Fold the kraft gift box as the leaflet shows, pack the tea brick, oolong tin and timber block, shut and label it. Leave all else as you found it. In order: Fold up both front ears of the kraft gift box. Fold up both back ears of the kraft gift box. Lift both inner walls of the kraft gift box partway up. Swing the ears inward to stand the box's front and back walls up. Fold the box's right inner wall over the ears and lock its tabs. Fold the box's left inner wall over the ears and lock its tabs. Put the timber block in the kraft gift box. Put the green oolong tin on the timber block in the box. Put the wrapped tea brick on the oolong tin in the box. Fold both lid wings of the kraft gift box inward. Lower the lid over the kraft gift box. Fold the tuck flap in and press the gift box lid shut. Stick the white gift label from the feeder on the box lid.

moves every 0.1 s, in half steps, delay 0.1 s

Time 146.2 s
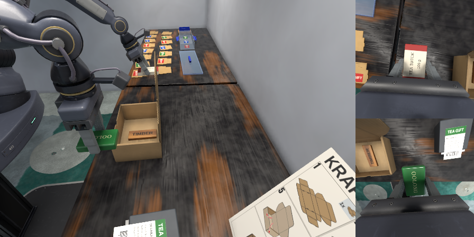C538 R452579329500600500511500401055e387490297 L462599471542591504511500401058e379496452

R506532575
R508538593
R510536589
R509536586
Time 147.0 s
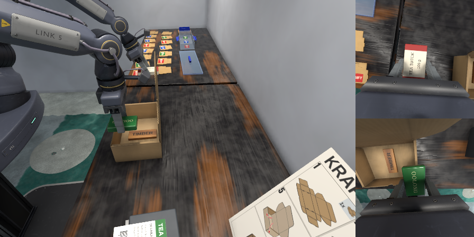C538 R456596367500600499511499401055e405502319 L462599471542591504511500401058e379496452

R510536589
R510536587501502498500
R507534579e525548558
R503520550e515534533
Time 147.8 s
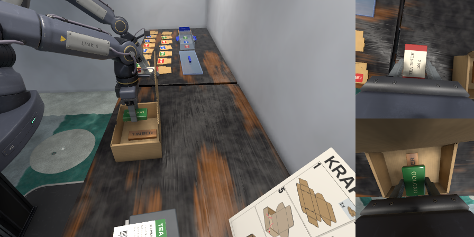C538 R459605388500600500510500400055e411513335 L462599471542591504511500401058e379496452

hold
hold
R500498496
hold
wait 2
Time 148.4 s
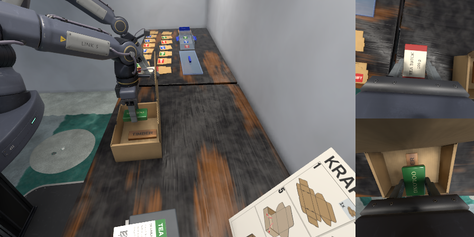C538 R459605388500600500510500400055e411513335 L462599471542591504511500401058e379496452

R505532504
R512568509
R513584505
R510580502
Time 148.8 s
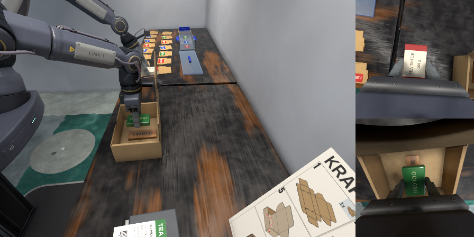C538 R461617389500600499510499400055e415521339 L462599471542591504511500401058e379496452

R504556500
R501534498
R499518497
R498508499502500501514
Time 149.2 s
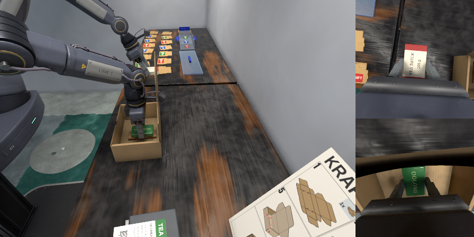C538 R462627389500600499510499400055e417526340 L462599471542591504511500401058e379496452

R498502499
hold
hold
hold
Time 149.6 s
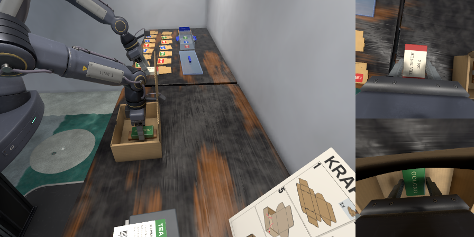C538 R462627390500600500510500400069e417527340 L462599471542591504511500401058e379496452

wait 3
L496498492
R499494497 L486500458
R497484497 L475500423
R492450497 L473500407
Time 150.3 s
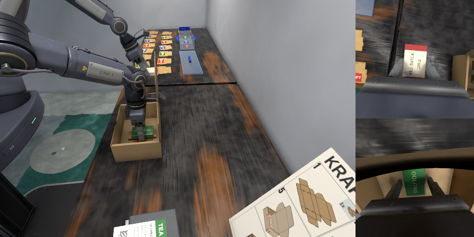C538 R462627389500600500510500400069e417526340 L460600465542591504511500401058e378493447

R488418498500500500488 L473504407
R488404491 L471504406
R489412479501498498500 L470504408
R493430450502496488500 L475504407
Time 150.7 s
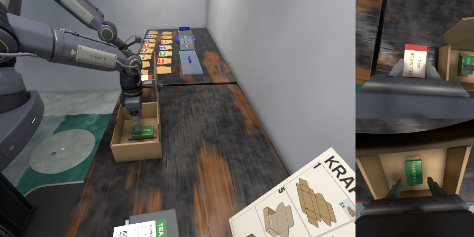C538 R460610388500600500510500400069e412514335 L454601445542591504511500401058e377488434

R496454424503496480500e468436431 L480504405
R497468409504494478500e465442423 L492502405
R499474404504494478500e459448425 L504504403
R499476406504494478500e457454433 L513504407500502500500
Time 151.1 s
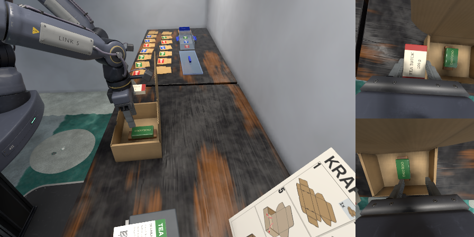C538 R460600372514599503514501401057e403500320 L452602424542591504511500401058e378488417

R499476406504494478500e452458433 L517504404
R499476406502494477500e451462437 L516502406
R499476406502494477500 L516502406
R498476408504494478500 L518502406
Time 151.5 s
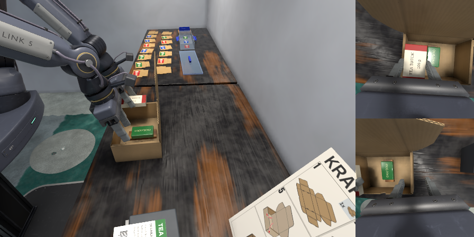C538 R460595351531595507519501402057e392491305 L455603404542591504510500401058e379491401

R498478408504496478500 L515504414
R499476406504496478500 L509502448
R498476414503494480500 L502498484
R497486450500496487500
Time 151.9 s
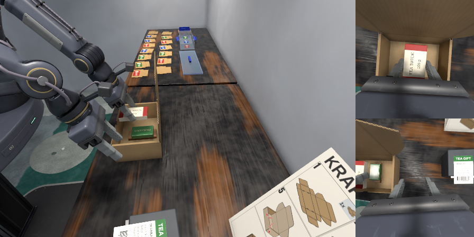C538 R460590330546588511523501403057e380486294 L459604389542591504510500400058e379494392

R499494487
R500498500 L499500504
hold
hold
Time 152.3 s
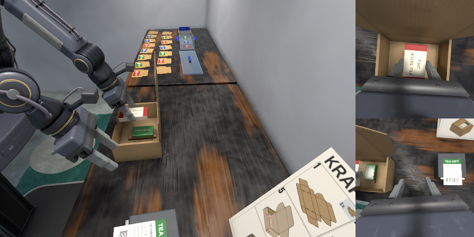C538 R460589326549586512524500403057e379486293 L459604389542591504510500400058e379494392

hold
R498498506 L497496503
hold
hold
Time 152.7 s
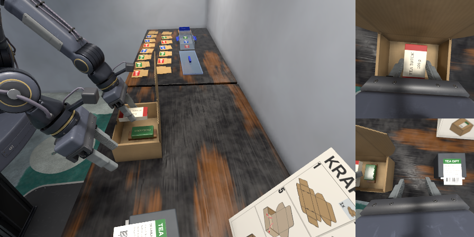C538 R460589326549587512524500403057e379486294 L458604389542591504510500400058e379494392

hold
L503526503500498500500
L509552505
L513562505
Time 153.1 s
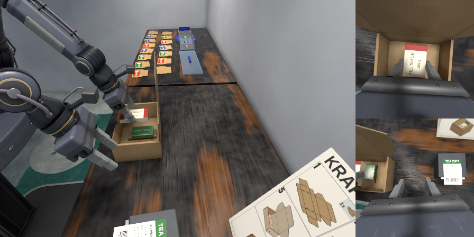C538 R460589326549587512524500403057e379486294 L459610390542591504511500401058e383498391

L512558502
L506546502
L500530500
L498518499
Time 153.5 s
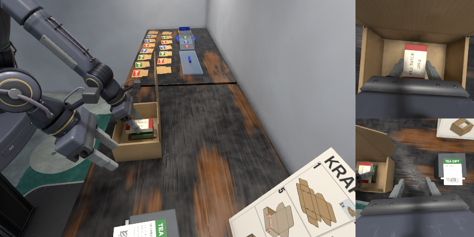C538 R460589326549587512524500403057e379486294 L461620390542591504511500401058e389505389

L497508501501500498514
hold
L497500501500500500500
hold
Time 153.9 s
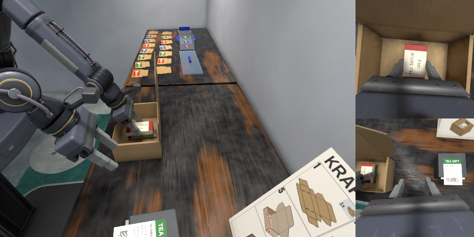C538 R460589326549587512524500403057e379486294 L461622390542591505511500401070e389506389

hold
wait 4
L497492501
L497482501
L493450502
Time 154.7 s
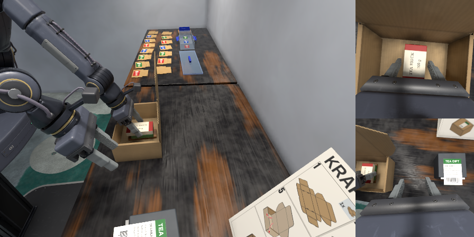C538 R460589326549587512524500403057e379486294 L461621390542591505511500401072e389505389

L488420504501500498484
L489416519500502494500
R499498502501500498500 L495430541499504485500
R513496505505498487500 L504450565498506476500
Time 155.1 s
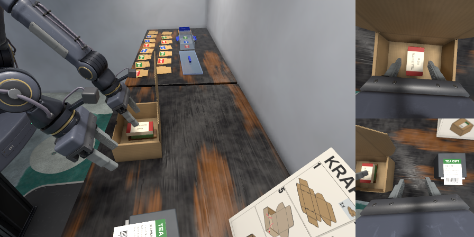C538 R460589326549586512524500403057e379486294 L460606392545589504510500400072e380494394

R525494507506496477500 L510466576500510472500
R526494510507496475500 L510476572499510474500
R521498512508496479500 L509480561500506477500
R518496509507496481500 L507482556499506478500
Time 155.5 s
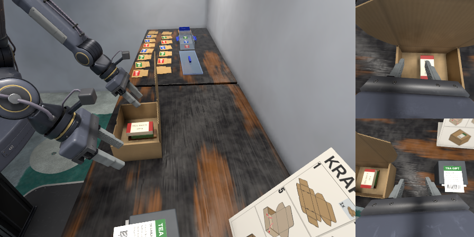C538 R465589328561577517527501404057e380484304 L462599407562579500503498400056e379489407

R522492504506496477500 L508478565498508476500
R530488505509496471500 L511474579498508470500
R534488506509494469500 L512474583499510468500
R533490504509494469500 L513472586499510468500
